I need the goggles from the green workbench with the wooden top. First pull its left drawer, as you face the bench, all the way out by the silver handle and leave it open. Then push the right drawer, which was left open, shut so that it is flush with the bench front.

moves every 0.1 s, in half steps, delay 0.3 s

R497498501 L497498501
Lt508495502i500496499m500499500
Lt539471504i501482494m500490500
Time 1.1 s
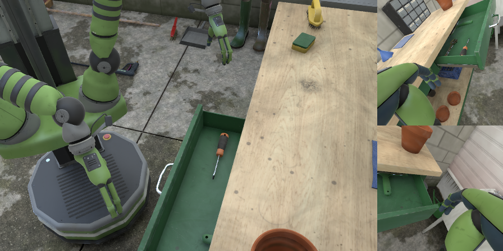C548 R441704374500600500546500411118t515472641i523610644m506610644e341622427 L525715543500600500454500589118t515527641i523390644m506390644e439612542

Lt569432490i502470487m499465495
Lt565397465i503456473m499457490
Lt520385445m498452478
Lt481413453i502482484m499473484
Lt476458477i501494493m499485487
Lt485488495i500502501m500495495
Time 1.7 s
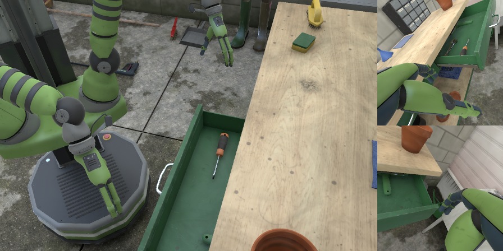C548 R441704374500600500546500411118t515472641i523610644m506610644e341622427 L525715543500600500454500589094t585466633i525358631m505358640e439612542

Lt500500501i498524515m500512508
Lt504503502i496556517m500546520
Lt502503503i496566506m500573513
Lt502504503i498552492m500567497
Lt500502502i499526491m500541489
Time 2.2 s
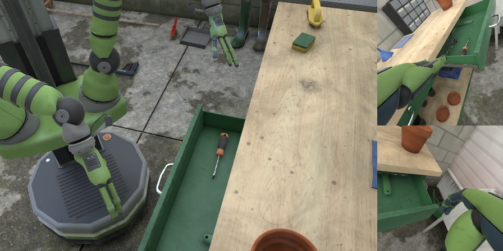C548 R441705374500600500546500411118t515472641i523610644m506610644e341622427 L525715543500600500454500589030t570383588i526346620m504330623e439612542

Li500510495
Lm500506497
hold
L499498502497494501500i500501500
L502502504494486506500
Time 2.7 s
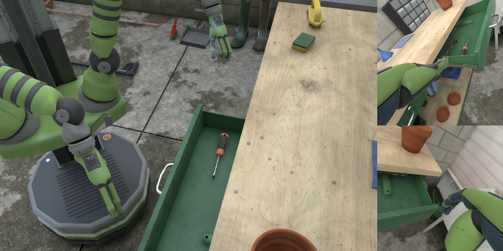C548 R441704374500600500546500411118t515472641i523610644m506610644e341622427 L525715543500600500454500589000t573388591i522419623m504414631e439612542

L508506507487472514500
L514510513483460520500
L517514515478450526500
L518518517474442529500
L518520517470438531500
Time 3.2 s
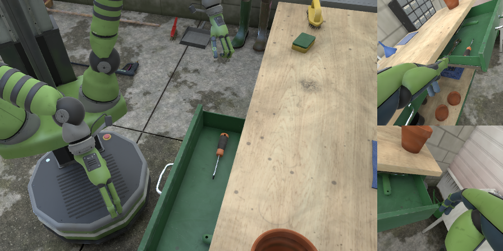C548 R441704374500600500546500411118t515472641i523610644m506610644e341622427 L526716543496600496447501585000t573388591i522420622m504416629e440612542

L518522517469438533500
L518524517468438535500
L518524517468438535500
L518524517467438534500
L518526517467438534500
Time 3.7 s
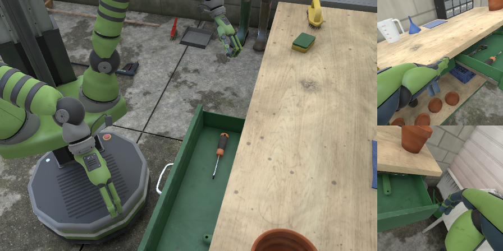C548 R441704374500600500546500411118t515472641i523610644m506610644e341622427 L529719544482595474419500558000t573388591i522420622m504416629e448615544

L518526517464440534500
L518526517464440534500
L518526517462440533500
L518526517461442535500
L518528517459442534500
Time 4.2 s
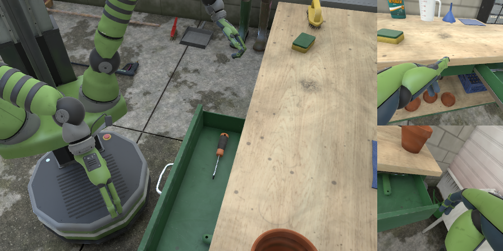C548 R441704374500600500546500411118t515472641i523610644m506610644e341622427 L532724546477580445403488522000t573388591i522420622m504416629e456619546

L521528519458444536500
L521528519457444535500
L524528519457446535500
L524528519455446534500
L526528520455446534500
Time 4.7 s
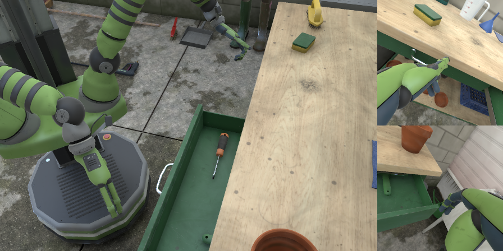C548 R441704374500600500546500411118t515472641i523610644m506610644e341622427 L537728548488558419406467491000t573388591i522420622m504416629e465624549

L526528520452448535500
L528528519452448535500
L530528520450450534500
L533528519449452533500e534540525
L533530519446452533500
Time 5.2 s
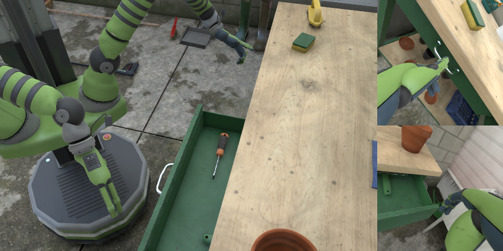C548 R441704374500600500546500411118t515472641i523610644m506610644e341622427 L543732550509530405423441474000t573388591i522420622m504416629e473631552

L536530518444454532500
L538528518444454532500
L539528516442456531500
L541528517442458531500
L544528516441458530500
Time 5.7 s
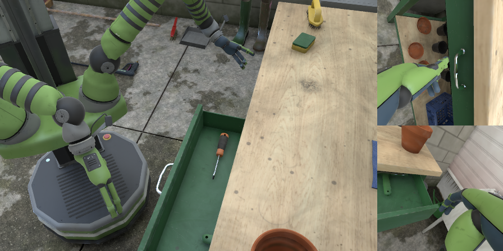C548 R441704374500600500546500411118t515472641i523610644m506610644e341622427 L552737554536501407447418479000t573388591i522420622m504416629e480639556

L544528516442460529500
L543526513444464525500
L537522512451470520500
L530516508460478516500
L519510507472484512500
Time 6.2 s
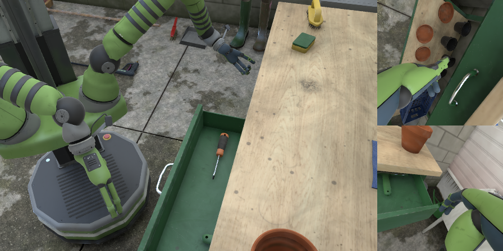C548 R441704374500600500546500411118t515472641i523610644m506610644e341622427 L562741558562478425469405502000t573388591i522420622m504416629e486647560

hold
hold
hold
hold
hold
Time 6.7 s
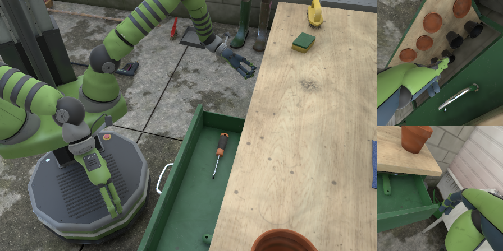C548 R441704374500600500546500411118t515472641i523610644m506610644e341622427 L568743560573469439476405519000t573388591i522420622m504416629e489653562

hold
hold
L497496501
hold
hold
L496496502
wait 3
L512496495
L528496488
L548496481
L561496478
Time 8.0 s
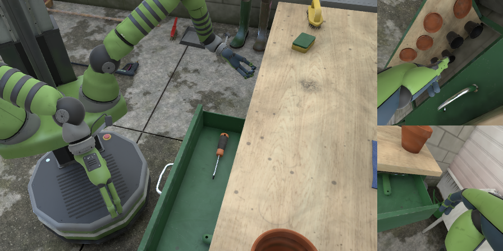C548 R441704374500600500546500411118t515472641i523610644m506610644e341622427 L568743560574469440476405520000t573388591i522420622m504416629e489653562

L567496476
L569496477
L562492481
L551488483
R497504505501496498500 L534476490
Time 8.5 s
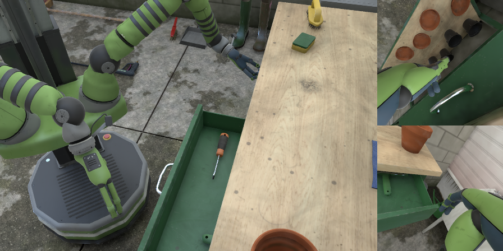C548 R441705374500600500546500411118t515472641i523610644m506610644e341622427 L576743557573469440476405520000t573388591i522420622m504416629e491655560

R498508511505490496500 L519464495
R501518519507482492500 L505454499
R505524528509476489500 L496452500
R507530536510472487500 L484460504
R510532543509468484500 L472472509
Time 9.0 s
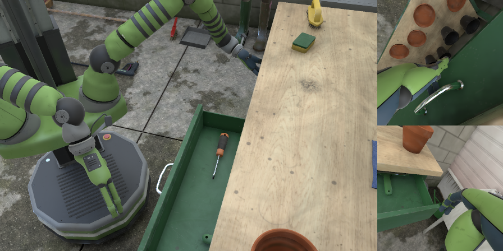C548 R441705375500600501548500412118t515472641i523610644m506610644e340622427 L586741554574469440476405520000t573388591i522420622m504416629e493656558

R513532549509468484500 L458486513
R513532554507466483500 L446492517
R513530561506466482500 L428498525
R511530564505466480500 L405500533i498504498
R513530570503468479500 L384500541500502504500i498506497
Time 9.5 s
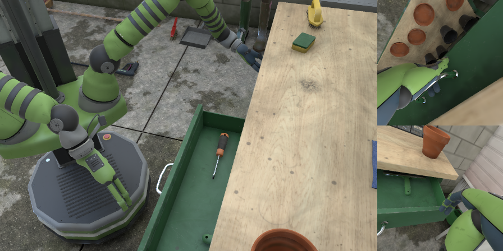C548 R444711381507599507563501422118t515472641i523610644m506610644e336623424 L584734555574469440476405520000t573388591i523418623m505416629e489650557

R514532571503468479500 L373500544501506505500i498506496m500503499
R518532577500468479500 L364500546501508505500i498506496
R517532582499468478500 L359500548501510505500i498506497
R517534586497468477500 L353500551501510505500i498506497
R515534590497470477500 L350500552501510505500i498506497m499502500
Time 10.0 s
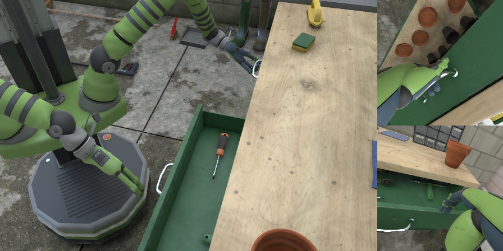C548 R447717394517598513578494438118t515472641i523610644m506610644e333623422 L569734559572467439474406521000t573388591i523417623m505415630e486647560

R515534594497470477500 L350500552501510505500i498506497
R514534596495472476500e564484586 L350498552501510505500i498506498
R514534596493472475500e564492581 L351498550501510505500
R512536595490474473500e564500572 L349498549500510504500
R513538598488476472500e566506569 L349498549501510503500m500501499
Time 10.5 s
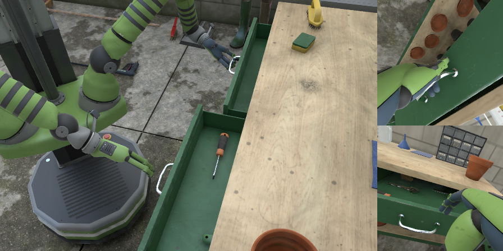C548 R452724410528595516588481455118t515472641i523610644m506610644e338620430 L543734567568467435475406522000t573388591i522420621m505417630e481645565

R513542598487478471500e570512564 L349500549501510503500
R513546598487482471500e577520563 L349498549501510505500i499504499m500500499
R512552595484484472500e584528563 L352500548501510505500
R515560590481488473500e592540565 L363500545501508505500i499503499
R517568582478492474500e600552570 L376500542500508504500
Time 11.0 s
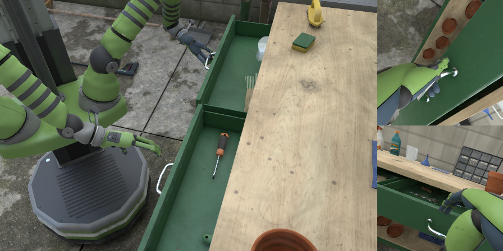C548 R456731429541590517589464473118t515472641i523610644m506610644e351620445 L517734575564467430476406523000t573388591i522421621m505417630e477646573

R522580570476496474500e610568573 L394500535i499502499
R523588555475502476500e615580576 L408500530
R525594537474508480500e613590573 L425500526i499501500
R524592523474512485500e601594568 L437500521
R519578511478512490500e580582553 L449500517m499501499
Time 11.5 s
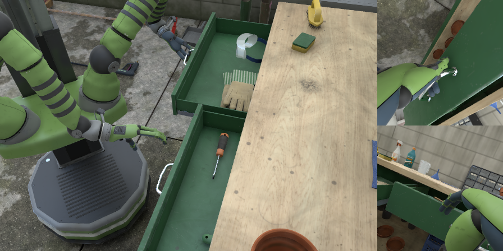C548 R460742446555583510583446485118t515472641i523610644m506610644e368627457 L493734583560467427478406524000t573388591i522422621m505417630e473649581

R512562503483510493500e559566541 L457500514i500501500
R507538500 L467500509
Li499501499m498502498
hold
hold
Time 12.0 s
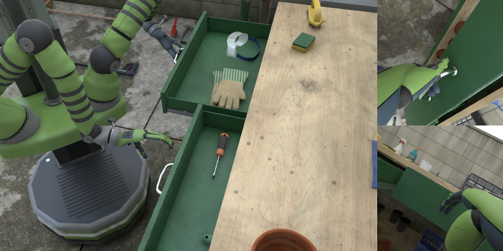C548 R465759450563577494577437490118t515472641i523610644m506610644e386643469 L484734586560466427477406525000t573388591i522421622m506416630e470651585

L478502510503500511500m497504497
hold
Li498503498m496505497
Lm496505496
Lm496506496
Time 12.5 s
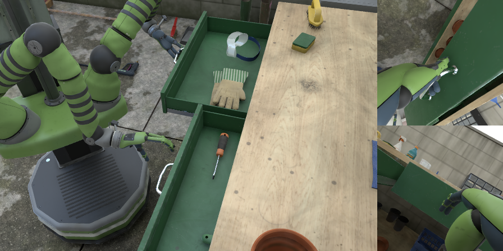C548 R466761449564577492576436490118t515472641i523610644m506610644e388646470 L483734586559465427475407525000t573388591i523419622m506414631e470652586

R495496501
Li498504498m497506496
hold
Lm497507495
L476502509
hold
Lm497507496
R506496497 L483504506i499504498
R523496492 L495506504
R540498486 L502512501m497507496
R555498481 L504524500
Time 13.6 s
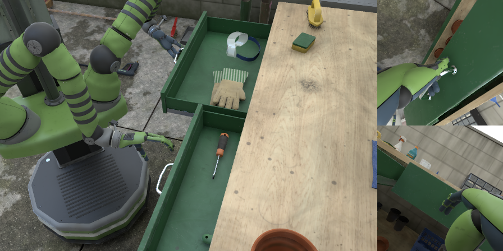C548 R465761450564577492576436490118t515472641i523610644m506610644e388645470 L483734586558464427474407525000t573388591i522420621m505415630e470652587

R566500478 L502540501i500501500
R577498475 L496554502i500499501
R591498472498500499500 L484560512m499499499
R609496464e526538487 L463558527i500498501m499498499
R626498458m500507500 L439546545i501498501m499498500
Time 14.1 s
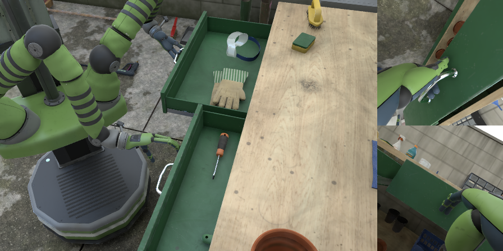C548 R473761447564577492576436490118t515472641i523610644m506610644e389647469 L485736585559466427477406525000t573388591i521423620m503422627e471653586

R637498455i500503499m500508500 L418528561i501498501m502496502
R640498454i500504499m500509500 L405514572m503496503
R641498452m500509500 L402504573
R640496454i500503500m500510500 L412500564
R637496455i500503500 L430498549
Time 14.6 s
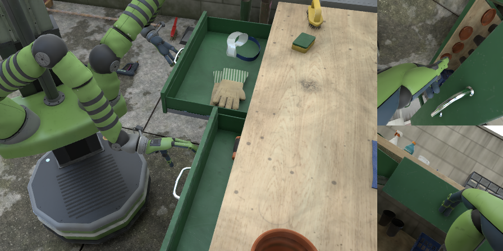C548 R493761441564576491576435491118t515472641i523608644m506606644e394654466 L478746591560468427480405524000t573388591i522421621m502419627e471663594

R629496457m499510499 L450498534
R613494461e530584476 L473498519
R593494468m500510499e524574479
R572494475i500500499m500510498
R555494481i500499500
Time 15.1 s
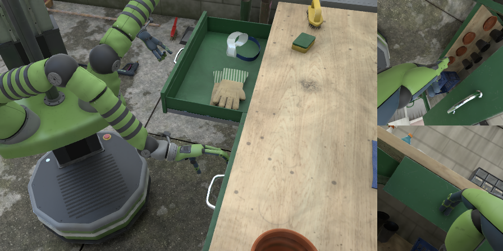C548 R519761433564577491576436490118t515472641i523612644m506609644e401668459 L463747602560469427480405524000t573388591i522420622m505416630e464669603

R544494484
R532494489i500499500
R520498493i500499500m499503499
Rm499502500
Rm499503501
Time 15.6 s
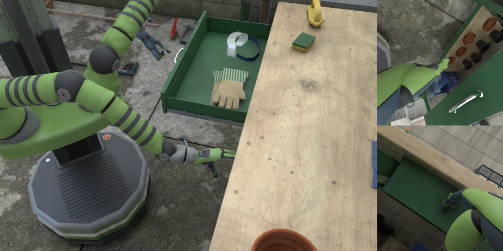C548 R533761428564576491576435491118t515472641i523611644m506615643e404680455 L461747604560469427480405524000t573388591i522420622m505416630e463670604

R505504496
Rm499506501
Rm499507501
Rm498508501 L498498499
hold
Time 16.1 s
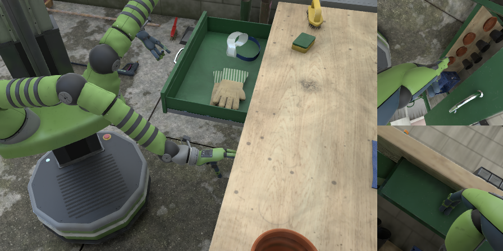C548 R535760428566574491574433491118t515472641i523610644m507608643e405682455 L461747604560469427480405524000t573388591i522420622m505416630e463670604

L499498497
Rm498509501
hold
hold
Rm498510500
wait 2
R487506502m498511499
R467504509m497511499
R436502518
R409496528 L498498499
R387494536m501494500
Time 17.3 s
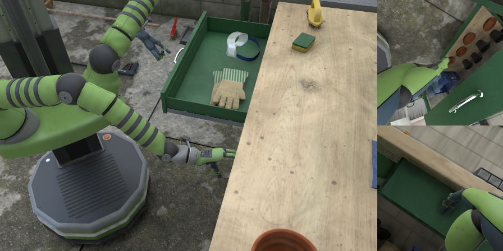C548 R535760428566574491574433491118t515472641i523610644m506610644e405682455 L461747603560469427480405524000t573388591i522420622m505416630e463670604

R377494540m502492500
R376496539m502492500e466418538 L498500499
R382496536
R401496531
R422496522
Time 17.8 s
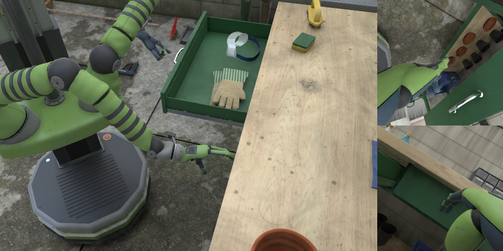C548 R519760433565576491575435491118t515472641i523610644m505614643e401668459 L461747603560469427480405524000t573388591i522420622m505416630e463670604

R450498515
hold
hold
hold
hold
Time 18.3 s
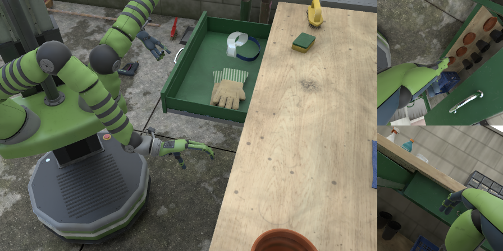C548 R501759438564576491575435491118t515472641i523610644m506611643e395657464 L461747603560469427480405524000t573388591i522420622m505416630e463670604

R498498499
hold
hold
R499500497
hold
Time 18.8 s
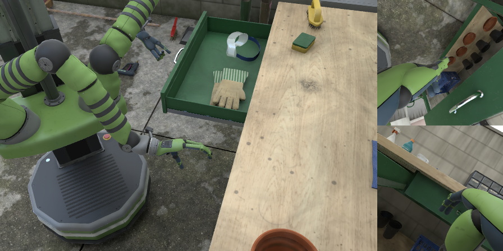C548 R500760439564576491576435491118t515472641i523610644m506611643e395656464 L461747603560469427480405524000t573388591i522420622m505416630e463670604

R501500498
hold
hold
hold
hold
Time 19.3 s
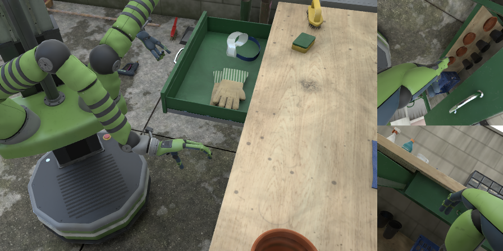C548 R500760438564576491576435491118t515472641i523610644m506611643e395657464 L461747603560469427480405524000t573388591i522420622m505416630e463670604

done
